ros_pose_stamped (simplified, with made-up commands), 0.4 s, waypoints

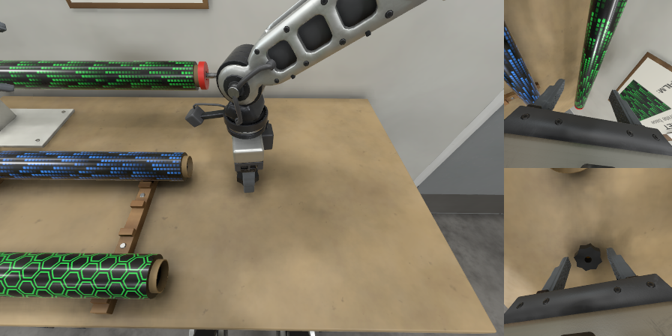R 397 10 32, 0 0 -100, 100 9 0, 68. L 480 413 228, 65 -44 -61, 68 -2 74, 84. Base. Head 0 51. Camera 116 0 389, 63 0 -78, 0 -100 0
right_pose: {position: {x: 0.3966, y: 0.0098, z: 0.0317}, orientation: {x: 0.675, y: 0.738, z: 0.000, w: 0.001}}
right_gripper: {position: 0.0678}
left_pose: {position: {x: 0.4800, y: 0.4131, z: 0.2276}, orientation: {x: 0.701, y: 0.561, z: 0.130, w: 0.421}}
left_gripper: {position: 0.0837}
base: {forward: 0.0000, left: 0.0000, turn_left: 0.000}
head: {pan: 0.001, tilt: 0.888}

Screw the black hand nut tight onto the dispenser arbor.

right_pose: {position: {x: 0.3964, y: 0.0098, z: 0.0199}, orientation: {x: 0.675, y: 0.738, z: 0.001, w: 0.001}}
left_pose: {position: {x: 0.4798, y: 0.4131, z: 0.2270}, orientation: {x: 0.699, y: 0.565, z: 0.129, w: 0.419}}
head: {pan: 0.002, tilt: 0.887}
